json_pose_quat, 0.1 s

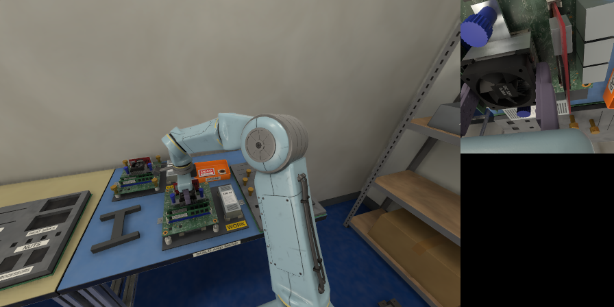R 516 189 84, 0 0 -100, 100 -1 0, 58. Camera 26 160 526, 81 -23 -53, -28 -96 0
{"arm": {"position": [0.516, 0.189, 0.084], "rotation": [0.000, -0.710, -0.704, -0.001], "gripper": 0.058}}

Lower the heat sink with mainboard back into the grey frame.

{"arm": {"position": [0.516, 0.189, 0.082], "rotation": [0.001, -0.710, -0.704, 0.000], "gripper": 0.049}}
